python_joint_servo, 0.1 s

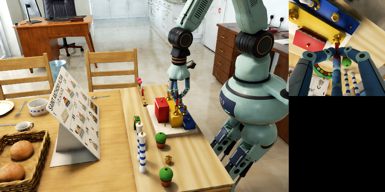R joints -11 13 128 -4 32 -74, 345 69 190, -1 -2 -100, 2 100 -2, 5, tips 0 -11 146, 9 5 146, -10 5 146. Torso joints 284. Base. Camera 636 922 663, -15 -87 -47, -98 18 -2
arm.servo_j([-0.200, 0.232, 2.243, -0.078, 0.554, -1.290])
arm.gripper.move(0.005)
arm.move_thumb(0.000, -0.011, 0.146)
arm.move_index(0.009, 0.005, 0.146)
arm.move_middle(-0.010, 0.005, 0.146)
torso.move(0.284)
base.move(0.000, 0.000, 0.000)

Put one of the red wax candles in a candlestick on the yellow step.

arm.servo_j([-0.202, 0.253, 2.247, -0.089, 0.528, -1.278])
arm.gripper.move(0.000)
arm.move_thumb(0.000, -0.003, 0.142)
arm.move_index(0.000, 0.000, 0.140)
arm.move_middle(-0.001, 0.000, 0.142)
